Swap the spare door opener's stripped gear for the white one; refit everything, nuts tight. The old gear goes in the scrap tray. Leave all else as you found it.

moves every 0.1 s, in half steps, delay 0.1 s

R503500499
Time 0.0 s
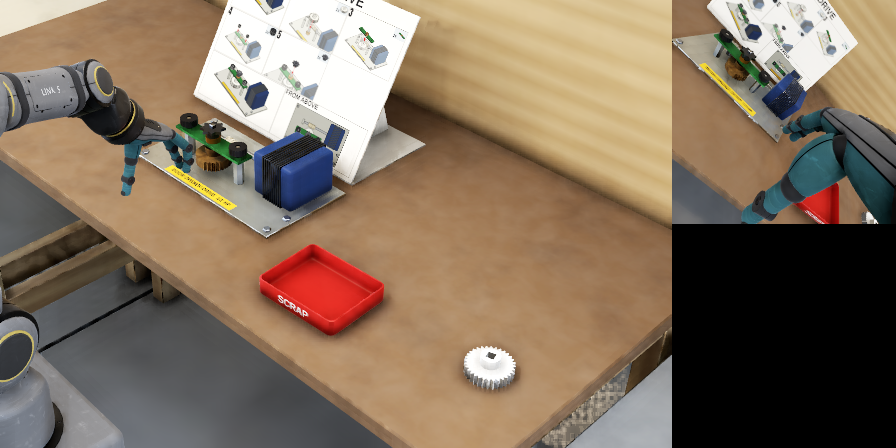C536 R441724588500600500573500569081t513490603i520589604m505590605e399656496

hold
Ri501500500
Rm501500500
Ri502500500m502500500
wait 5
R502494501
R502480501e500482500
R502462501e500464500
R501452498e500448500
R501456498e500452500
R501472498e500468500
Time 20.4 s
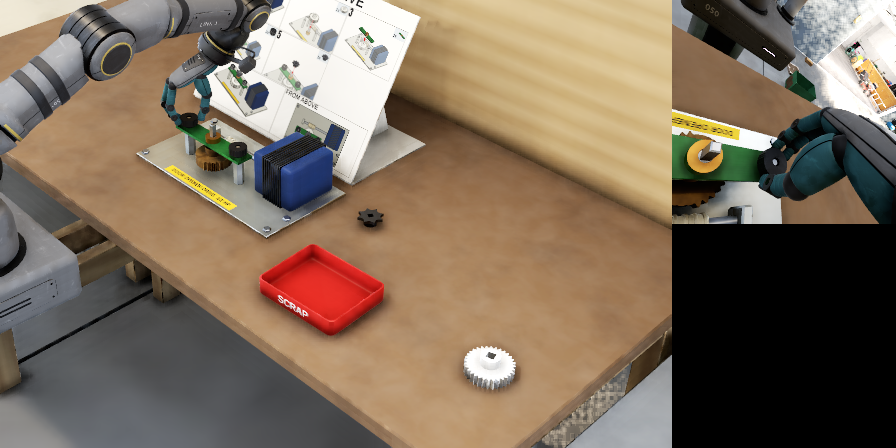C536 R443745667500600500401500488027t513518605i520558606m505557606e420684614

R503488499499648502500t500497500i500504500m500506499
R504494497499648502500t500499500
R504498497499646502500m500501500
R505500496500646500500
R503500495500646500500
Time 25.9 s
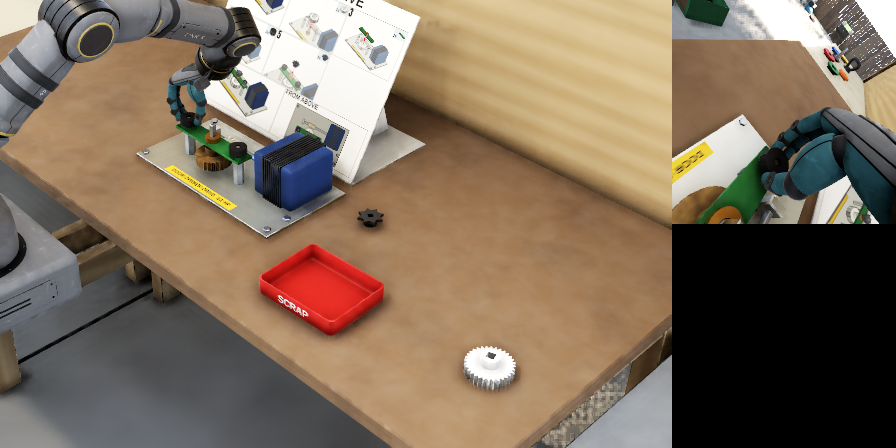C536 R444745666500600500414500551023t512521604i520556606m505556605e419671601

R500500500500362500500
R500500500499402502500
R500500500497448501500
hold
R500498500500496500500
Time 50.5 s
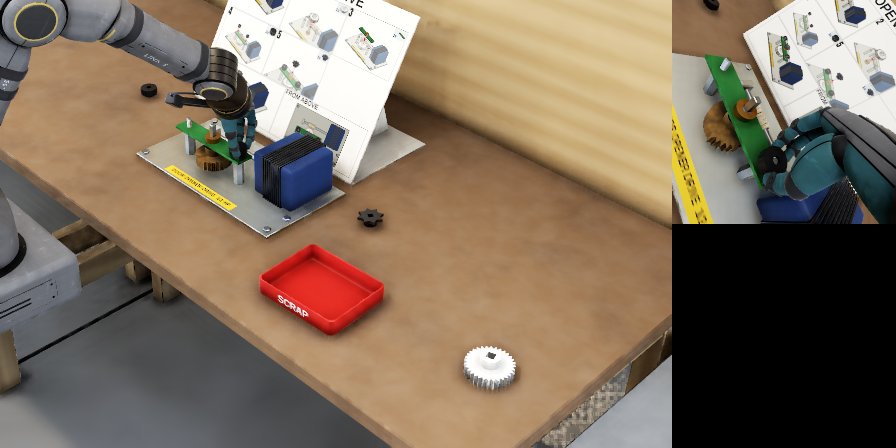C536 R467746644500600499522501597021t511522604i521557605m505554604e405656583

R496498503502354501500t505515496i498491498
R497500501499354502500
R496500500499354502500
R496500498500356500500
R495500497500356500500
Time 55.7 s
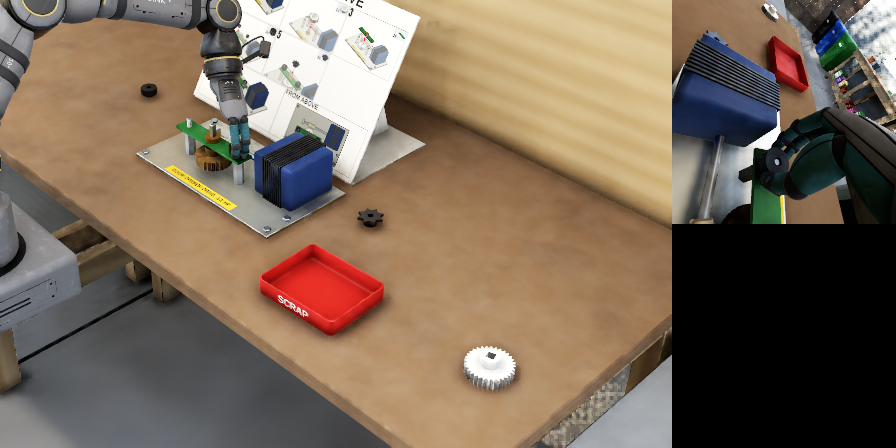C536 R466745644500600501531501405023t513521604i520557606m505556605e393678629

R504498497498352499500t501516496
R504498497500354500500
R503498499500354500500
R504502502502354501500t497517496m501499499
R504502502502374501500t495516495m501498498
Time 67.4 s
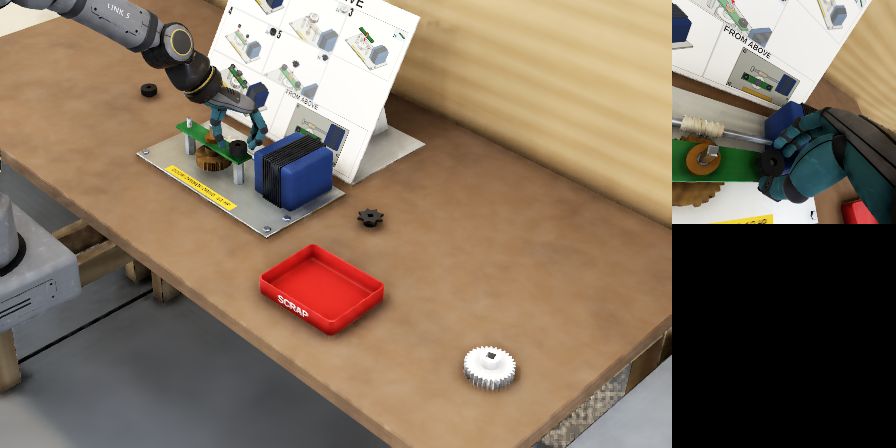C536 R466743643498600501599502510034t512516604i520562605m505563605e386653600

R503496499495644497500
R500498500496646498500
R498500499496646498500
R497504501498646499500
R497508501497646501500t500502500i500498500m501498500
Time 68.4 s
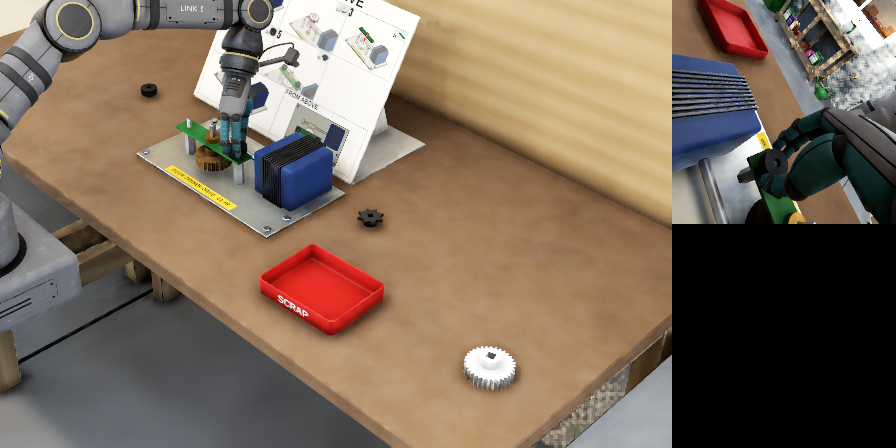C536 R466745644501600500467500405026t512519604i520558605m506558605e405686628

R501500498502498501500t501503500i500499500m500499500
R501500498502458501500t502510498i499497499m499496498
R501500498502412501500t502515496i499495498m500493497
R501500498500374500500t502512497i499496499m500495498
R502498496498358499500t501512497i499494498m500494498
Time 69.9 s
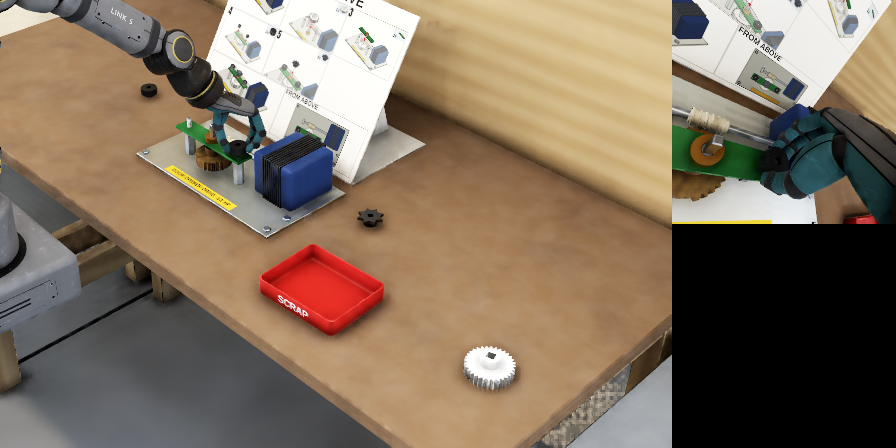C536 R466745643499600499594501533023t513522604i520557605m505556605e388653599

R504500500502430501500e550500438
R504500500502428501500
R504500502502426501500
R504498502502420501500e559518447
R504498502503402504500t500514496i499491498
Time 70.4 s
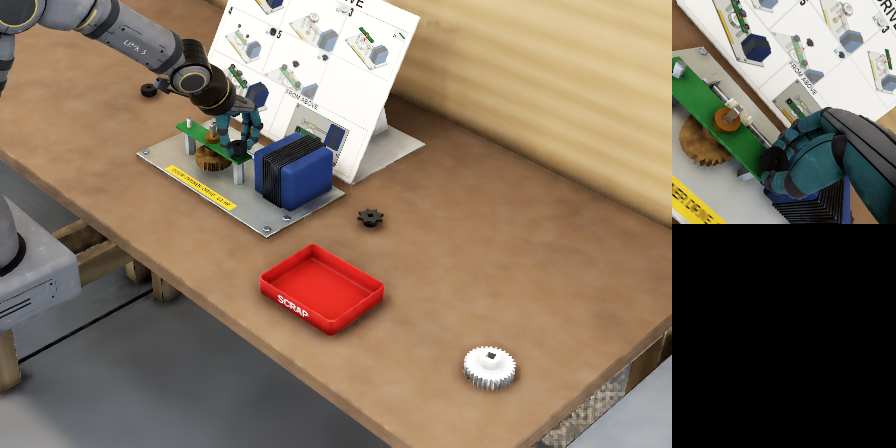C536 R466745643501600498564501577023t513522604i520558605m505556605e398653586

R503498504503380504500e586544463
R503498504504362505500
R501498503505356503500
R501498503504354502500
R500498500501356503500t500516495i499493498
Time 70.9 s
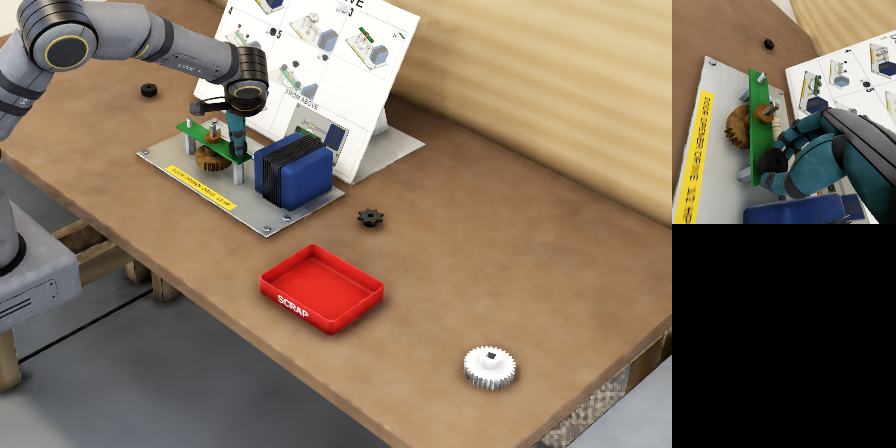C536 R466745644501600500478501597023t512521604i520556605m505555605e415662579

R500498500499356502500
R500498500499356502500
R500496500499356502500
R498496499499364502500
R498496499499404502500
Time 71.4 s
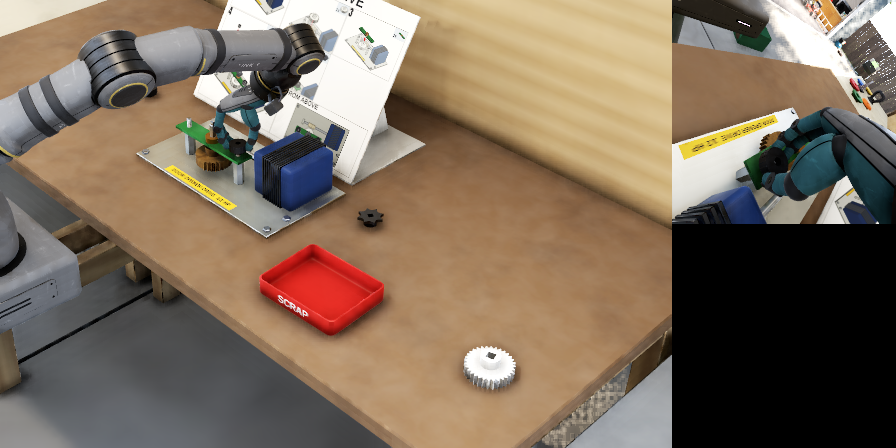C536 R466744644501600501404501527023t512521604i520557605m506556605e431683590

R499498497499448502500
hold
hold
hold
R500498500
R500494500
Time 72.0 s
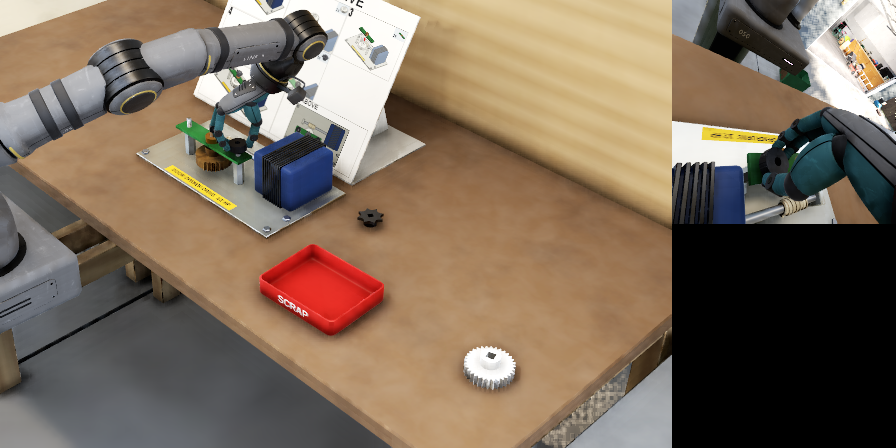C536 R466744644500600500400500495023t511521604i520557605m506556605e431691600

R500480500
R500466500
R490454506t502515496i499492498
R474454516500502500500
R446464535500506500500
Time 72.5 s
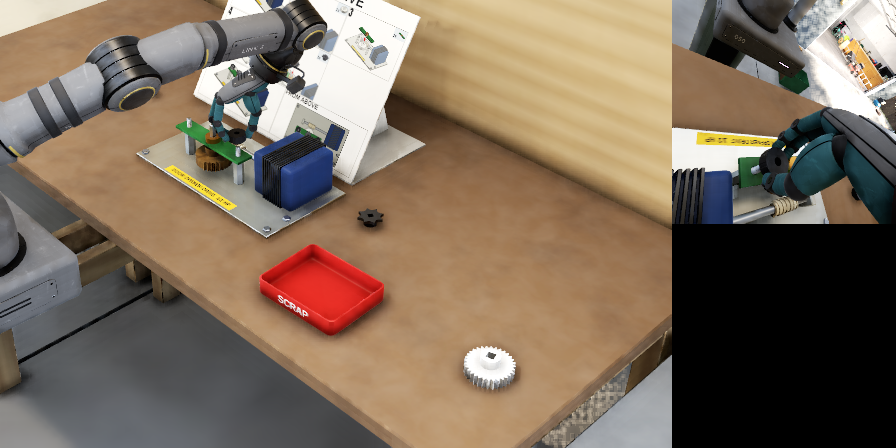C536 R465738645500600500400500495023t511521604i520557605m506556605e431689600

R420478551499512502500
R398490567499520502500
R383496575499528502500
R375498582500536500500
R370498582502540501500
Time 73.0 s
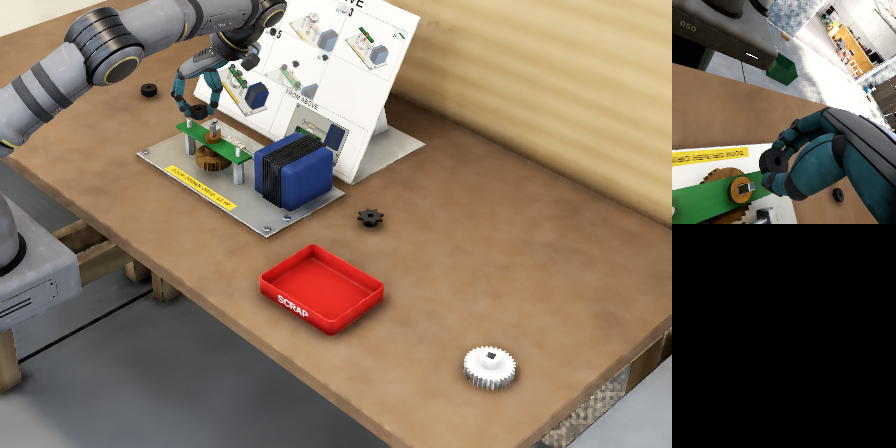C536 R447735657500600500400500507023t512521604i520557605m506556605e425678599

R369498584502544501500
R372500583502544501500t503516496
R375508582502544501500
R380518580502540501500
R392536570502536501500
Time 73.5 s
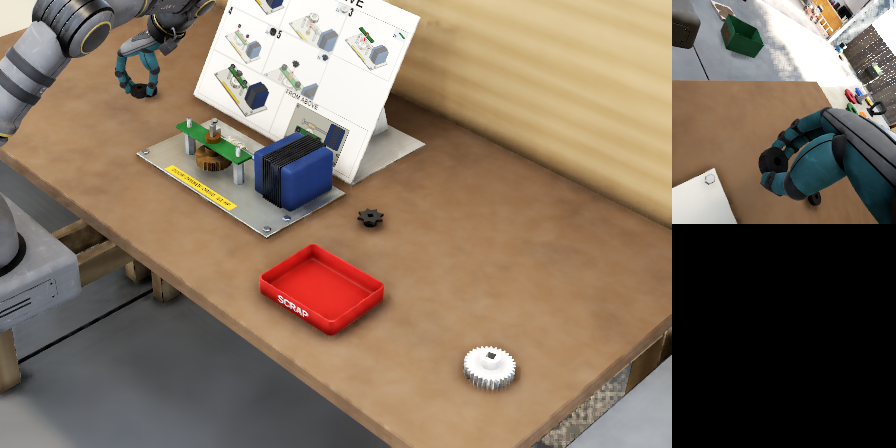C536 R420736675500600500407500538023t513521604i520557605m506556605e416668599

R408552561502530501500
R430572545502524501500
R449584534502518501500
R469586520
R483578511500506500500
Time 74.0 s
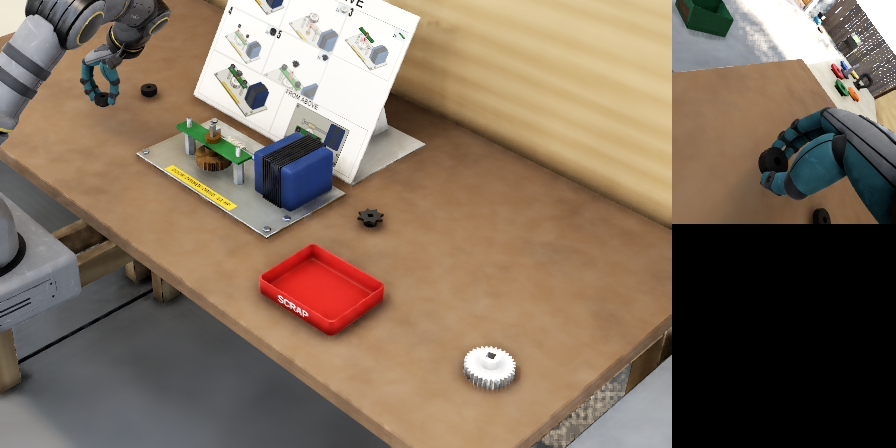C536 R403749686500600500416500555023t513521604i520557605m506556605e413667604

R494560504
R497544501
R500528500
R503518499
hold
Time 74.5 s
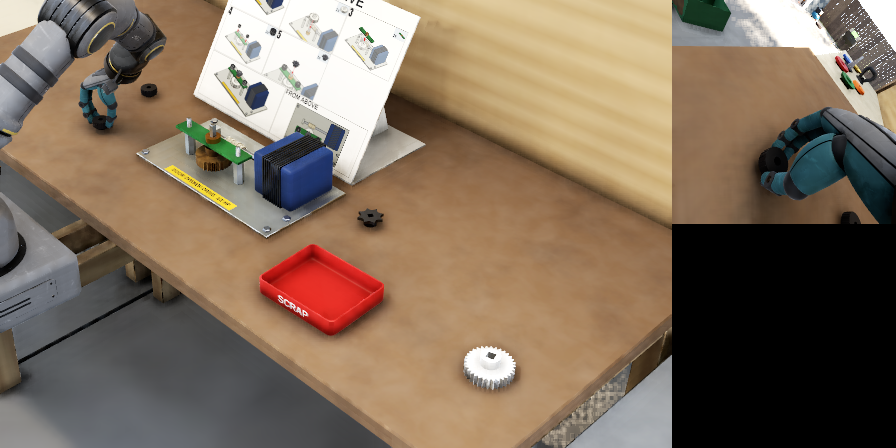C536 R401760687500600499417500556023t513521604i520557605m506556605e415673609

hold
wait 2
R500498500502502501500t501508498i499496499m500496499
Rt500499500i500499500m500499500
R500500500500504500500i500501500m500501500
Rt500499500i500502500m500502500
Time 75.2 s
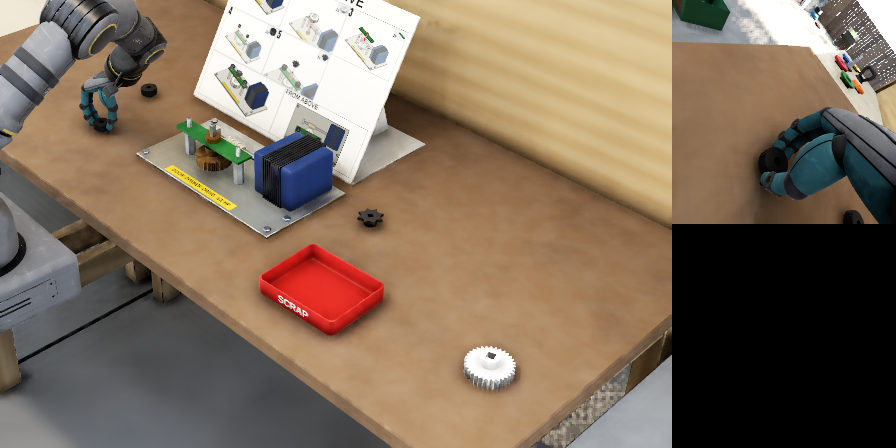C536 R401761687500600500418500557024t513520604i520557605m506556605e416673608

R501500498500504500500t500499500i500503500m500503500
R501496498t500498500i500503500m500503500
R501480498t500493500i500506500m500508500
R501460498500502500500t500494500
R506434496500508500500t500496500m500505500
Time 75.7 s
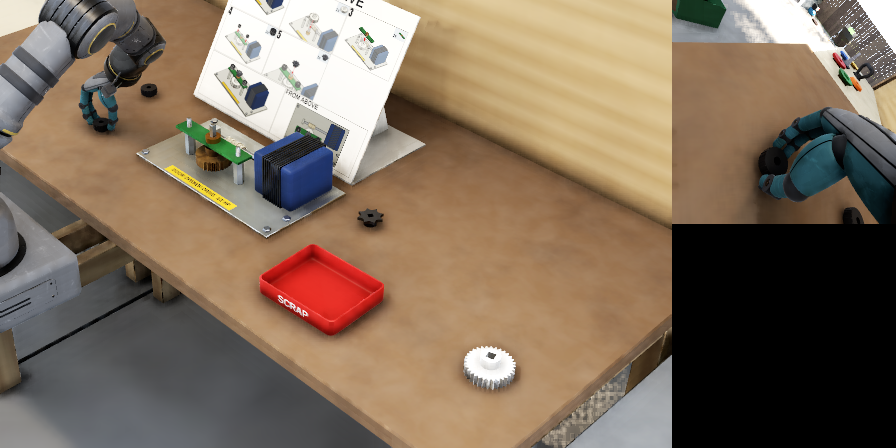C536 R401760687500600500419500558032t513517604i521561605m506561605e415672608

R514416491500516500500t500501500i499500500m500499500
R529410483500532500500m500498500
R543416473500548500500
R564430463500568500500
R580446453499584502500
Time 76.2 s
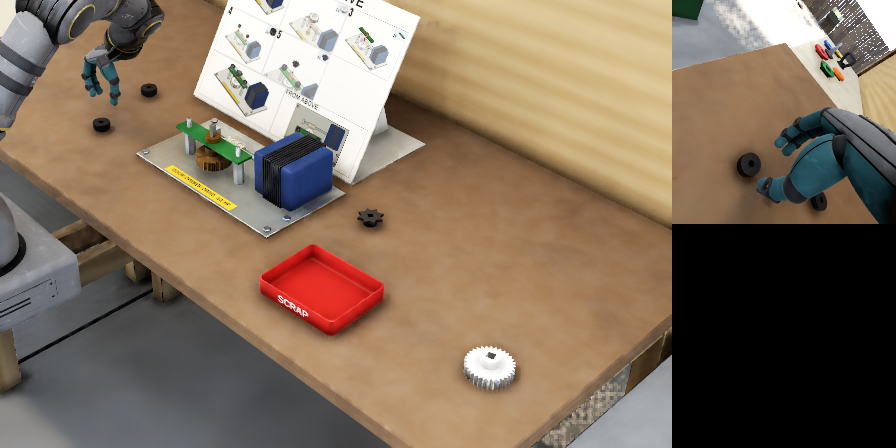C536 R405744685500600500429500571037t513515604i520564605m506564605e409663600

R596462444499602502500
R606476438499616502500
R612488434498626499500
R614496430498628499500
R613498432501618498500
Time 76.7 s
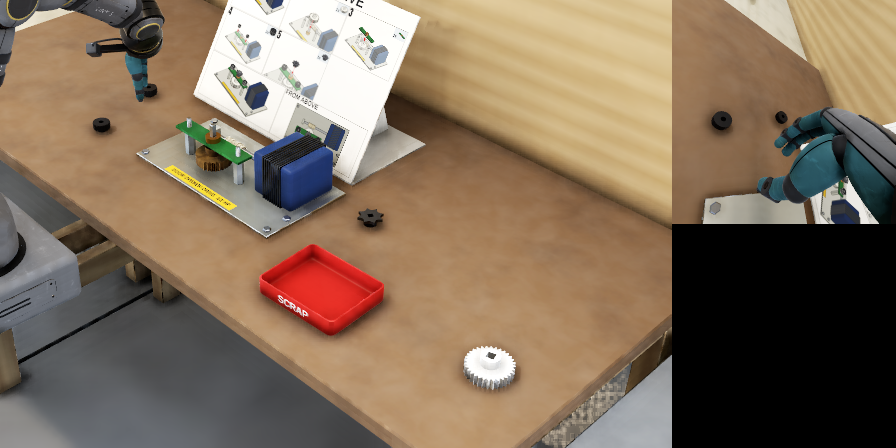C536 R425736673499600500496500600036t513515604i520564605m506564605e394652588

R610498435501604498500
R599498443501580498500
R588498451498558499500
R572498460498536499500
R558500467498522499500
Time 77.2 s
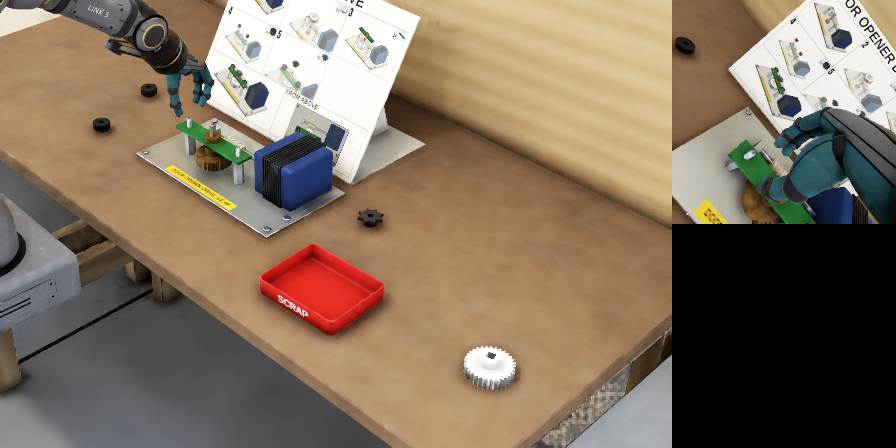C536 R447736660499600501563500578036t513515604i520564605m506564605e387650587

R541502476
R529500483
hold
hold
hold
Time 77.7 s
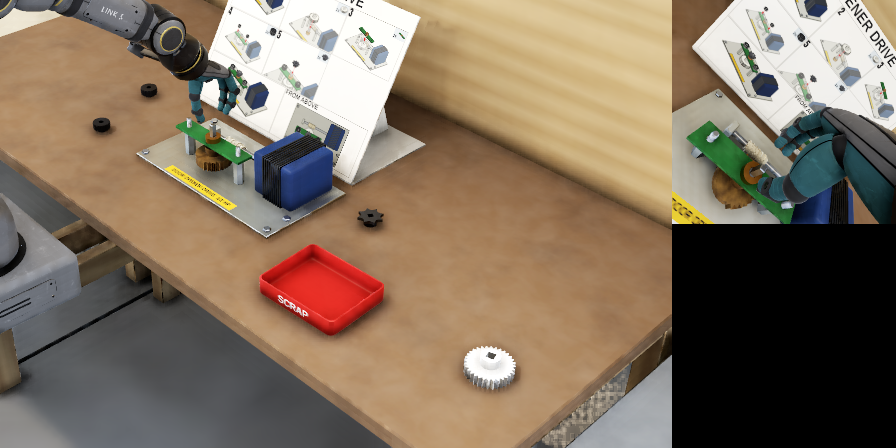C536 R455736655500600500570500571036t513515604i520564605m506564605e390650587

hold
hold
R500520500
R500538500
R500552500
R500548500t500502500i500497500m500497500
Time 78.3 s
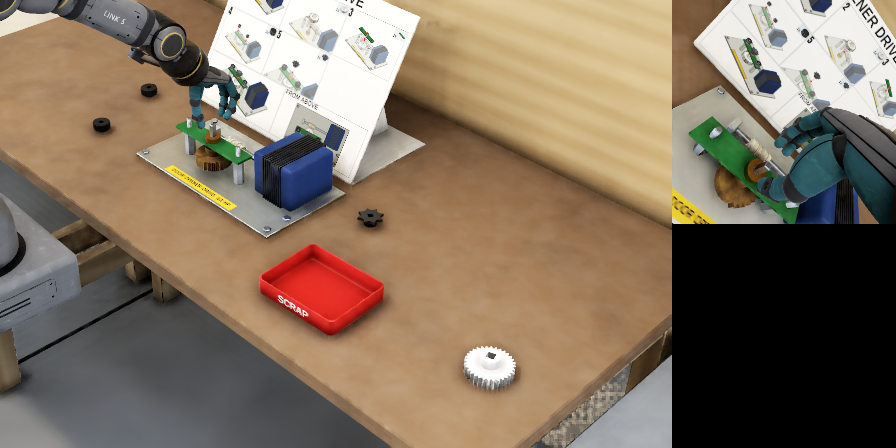C536 R455740655500600500570500571036t513515604i520564605m506564605e391651588

R501538498t500505500i500495500m500495500
R501528498m500495500
R502518501t500504500i500495500m500495500
R502510501t500504500i500495500m500494500
R502504501t500504500i500495500m500494500
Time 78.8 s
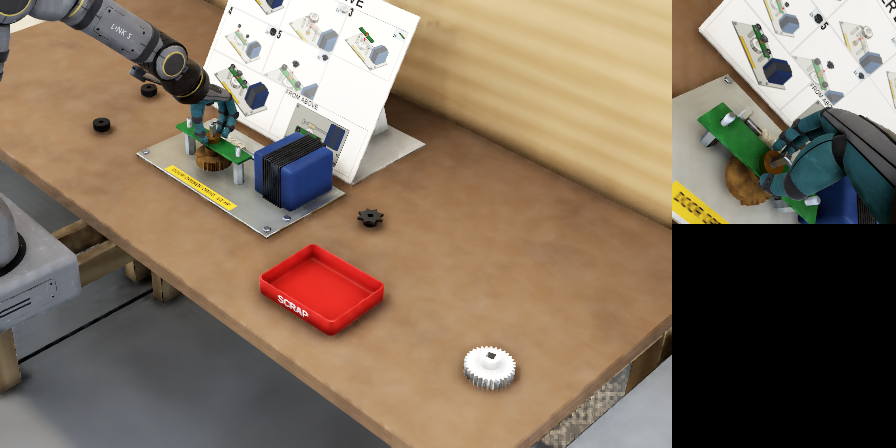C536 R455747655500600500570500571026t513520604i520558605m506558605e394652591

Rt500499500i500495500m500494500
Ri500495500m500500499
Rt500505499i500498499m499497498
Rt501512497i500496498m499494497
Rt501518496i499494498m499491497
R501498498i499493498m500490497
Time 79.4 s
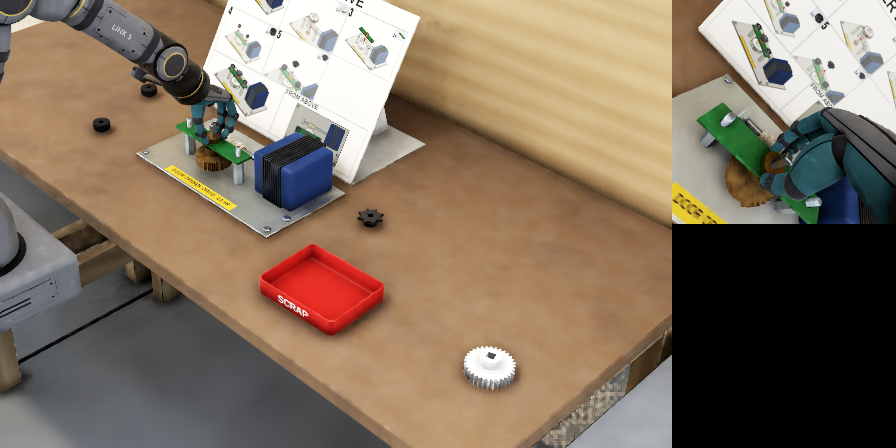C536 R455747655500600500570500571022t512520604i520554605m505556605e395652591

R501494498t502516496i499492498
R501484498m500489496
R500468500m499492497
R500446500i498491497m499493497
R498434504
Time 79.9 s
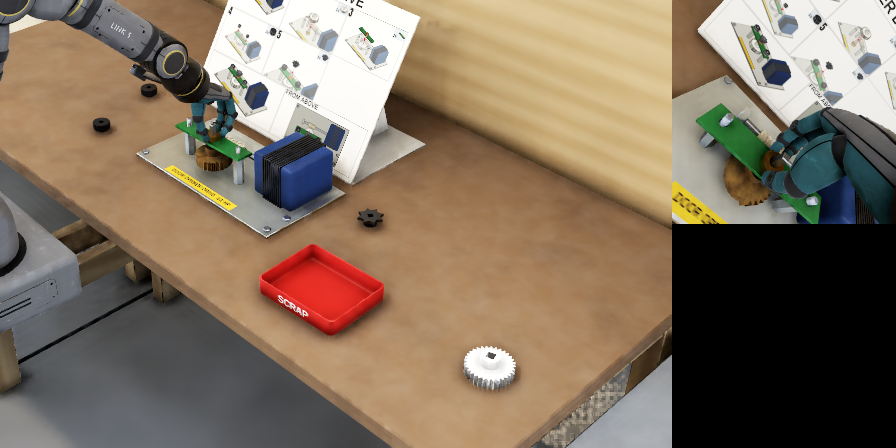C536 R455745655500600500570500571019t512523604i521554605m506553605e394652590

R489438512
R475452527
R454472551
R434488572
R414498593
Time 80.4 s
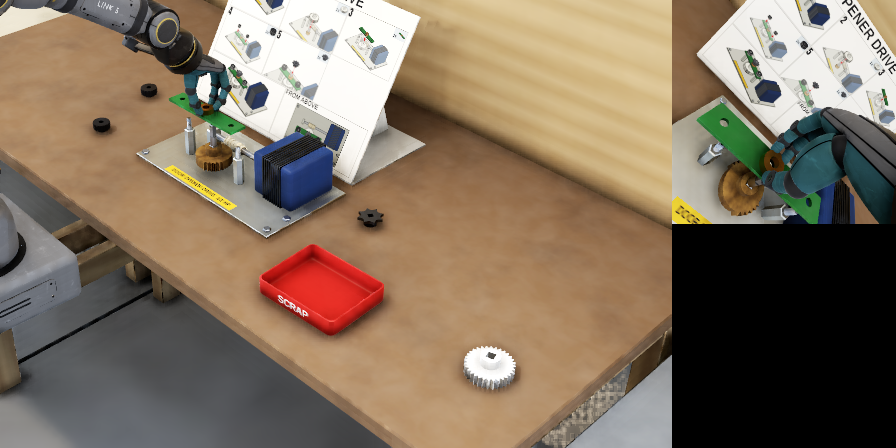C536 R452734659500600500570500571018t512522604i520554605m505552605e388650588

R403502605
R396502611
R396502611
R401504605
R410512597
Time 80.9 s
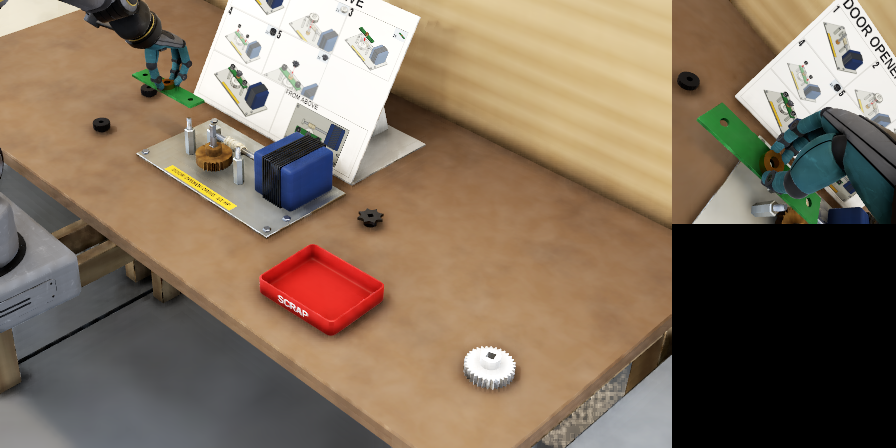C536 R432734680500600499570501571018t512522604i520554605m505552605e386652597

R421532583
R435554570
R451576551m500495498
R467588535
R481588519
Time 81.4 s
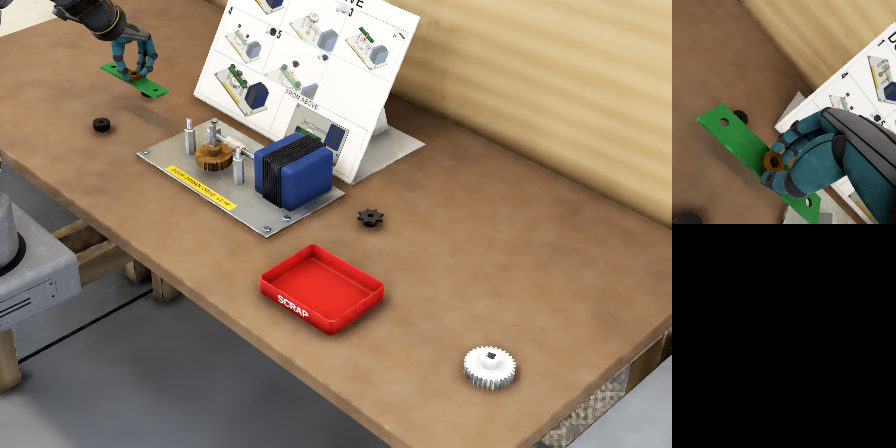C536 R415743698500600499570500571018t512522604i520554605m505552605e384657611

R491580509
R498560504
R500544500
R501526498
R502516496
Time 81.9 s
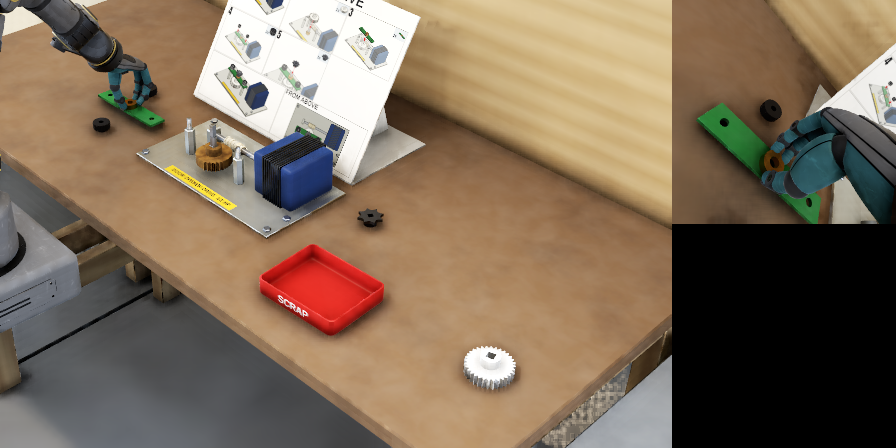C536 R413759701500600500570500571018t512522604i520554605m505552605e382664620

hold
hold
hold
R503500499500502500500t501508498i499495498m500498499
R503500499500504500500t500499500i500499500m500499500
Ri500501500m500501500
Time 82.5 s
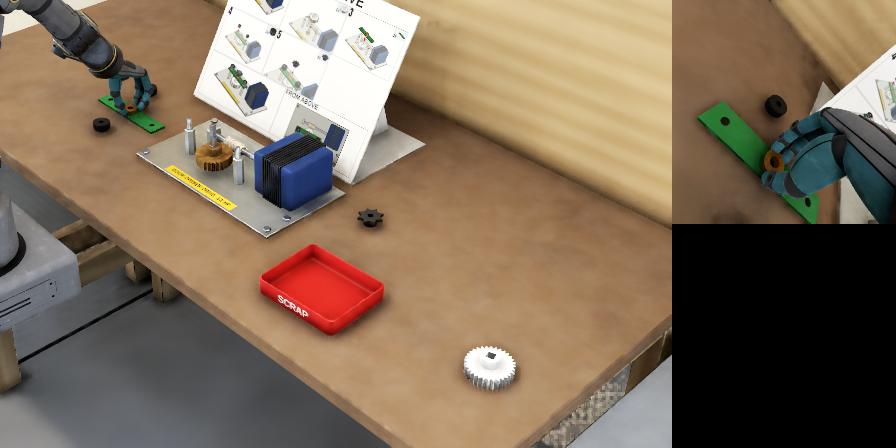C536 R413761701500600500570500571019t512522604i520554605m505553605e382665621

R501498498500504500500t500499500i500502500m500502500
R501482498t500499500i500503500m500503500
R501460498t500498500i500503500m500503500
R508430493500496500500t500493500i500507500m500509500
R514410485500492500500t500498500i500502500m500504500
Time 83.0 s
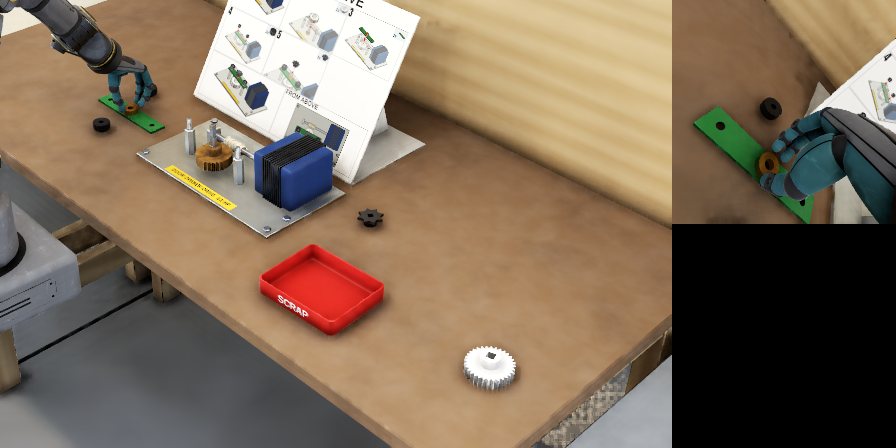C536 R413757701500600500572500569025t512519604i520558605m505556605e381664620

R529404470500484500500t501494500i500506500m500508500
R543412455500478500500i500506500m500506500
R562430435500468500500
R577448420499460502500t500498500i500503500
R588466408499454502500
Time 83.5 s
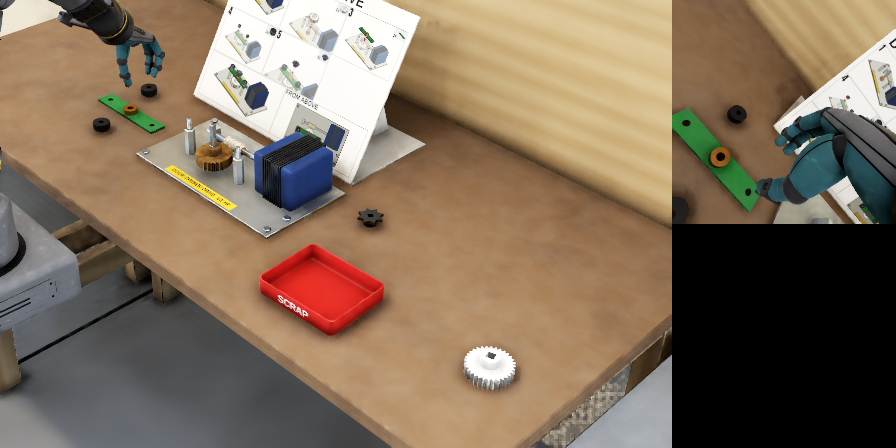C536 R420740692500600500561500579041t513513605i520566605m505566605e386655606

R592480403499452502500
R596490401500450500500e554496425
R599496398500450500500e560506427
R598498402502454501500e559512434
R589498409502462501500e553516440
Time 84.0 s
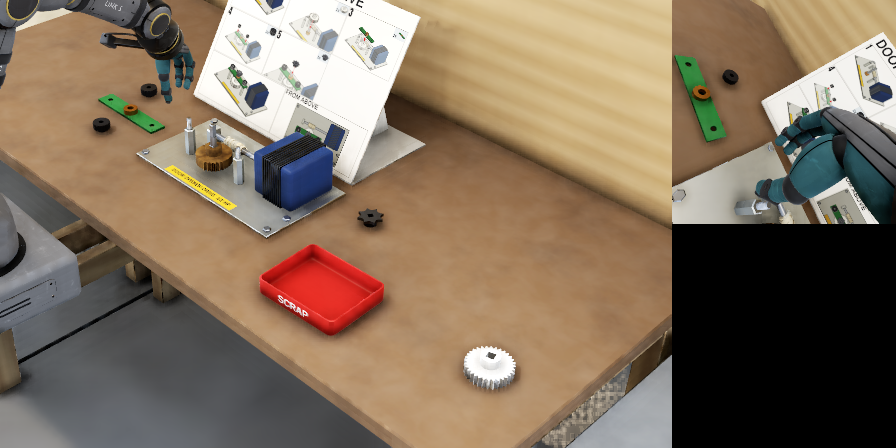C536 R440736672500600499530501596042t513512605i520567605m505566605e396652589

R576498422502474501500e543514452
R561500434500484500500
R545500451500492500500
R533500467
R519500481
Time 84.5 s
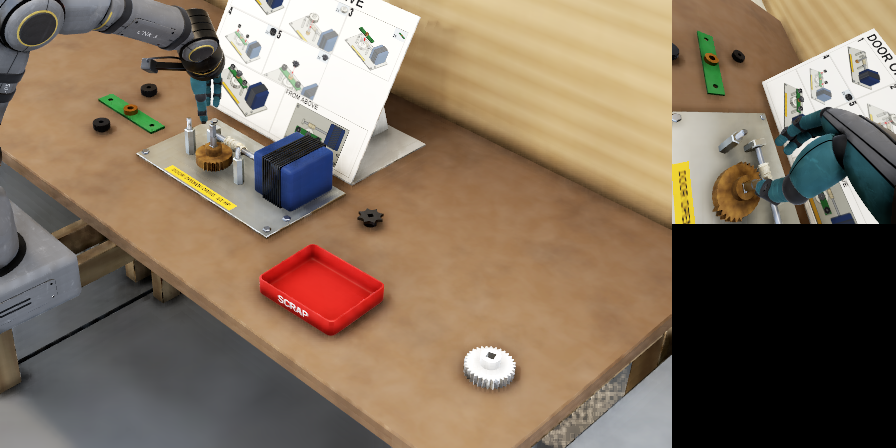C536 R454736657500600500514500599042t513512605i520567605m505566605e405655579

hold
hold
hold
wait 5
R502514501
R502530501
